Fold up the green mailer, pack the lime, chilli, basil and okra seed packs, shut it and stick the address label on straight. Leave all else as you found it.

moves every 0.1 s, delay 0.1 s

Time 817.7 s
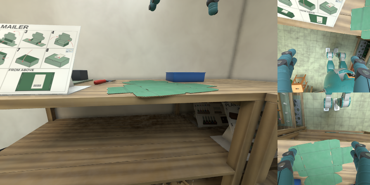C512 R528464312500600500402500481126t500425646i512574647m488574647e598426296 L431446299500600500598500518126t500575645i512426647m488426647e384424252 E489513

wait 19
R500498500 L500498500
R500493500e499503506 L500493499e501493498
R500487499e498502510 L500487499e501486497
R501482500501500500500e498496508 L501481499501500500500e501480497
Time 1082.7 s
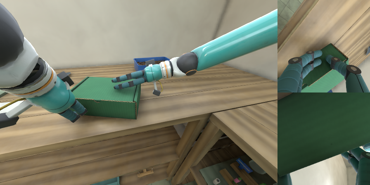C534 R486543328405530505485468407085t500449645i512550647m488550647e599484301 L453549301481585550425455548008t500514646i512488647m488487646e400468249 E479534

hold
L501501499
hold
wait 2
R502493504 L498489493t500507500i500492500m500493500
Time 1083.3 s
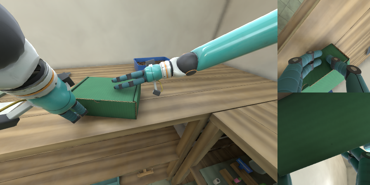C534 R486543328405530505485468407085t500449645i512550647m488550647e599484301 L453549301481585549425455548009t500514646i512488647m488487646e400469249 E479534

R504485508t500505500i500496500m500496500 L495478485500500499500
R504475507t500513500i500488500m500488500 L491470484501497496500
R502470503499500499500i500488500 L489469486501494492500t500503500
R504472500497503497500i500488500m500488500 L487466488502492488500
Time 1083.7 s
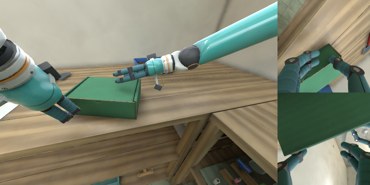C534 R487537331405530505485468407077t500453645i512547647m488546647e600479301 L451541296482585550423457546021t500520646i512481647m488481646e396463245 E479534

R508480496495507495500t500504500i500488500m500488500 L486466489502490486500
R512486494493510493500t500510500i500488500m500488500 L486467490502489485500
R514488494491512492500t500511500i500488500m500488500 L486467491502489485500
R515490494490513491500t500512500i500488500m500488500 L485466492502489485500
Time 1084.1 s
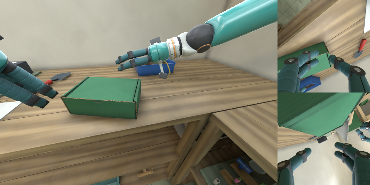C534 R490528330408537512474463411052t500463645i512532647m488532647e605469299 L446527291492586551410472533023t500521646i512480647m488480646e385455231 E479534

R516492493490513491500t500512500i500495500m500495500 L485466492502489485500e484480459
R516493493490513491500t500505500i500495500m500495500 L483467494502489485500e487481458
R517495494490514491500t500505500i500496500m500496500 L482468496502490485500
R517495494490514490500t500503499i500496499m500496499 L480469499502490485500
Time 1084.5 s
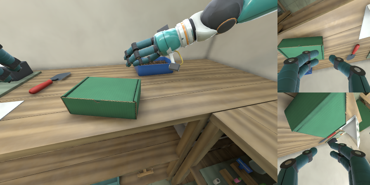C534 R497524328416549522454456422030t500476646i512523647m488523647e611462295 L440514288502585553402490519023t500521646i512480647m488480646e378447213 E479534

R516495494489513490500t500511496i500491497m500491497 L477470503502489485500
R516495494490513491500t500504499i500497499m500497499 L475473507502489485500
R516496495490513491500t500508497i500494498m500494498 L473476510502489485500
R517496495490513490500t500496503i500503502m500504502 L472479514503489485500
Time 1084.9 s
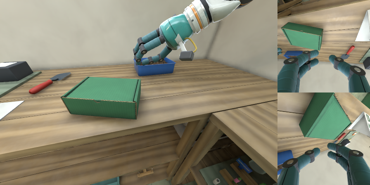C534 R504522326429564529434454441017t500483644i512516645m488516645e613455293 L431500288512582556401512504023t500521646i512480647m488480646e375444197 E479534

R516496495490513490500t500496502 L471481517503489485500
R516496494490514491500i500504502 L470483518502490485500
R516495495490514491500 L471484518502490485500
R517495495490513491500 L471484518503489485500
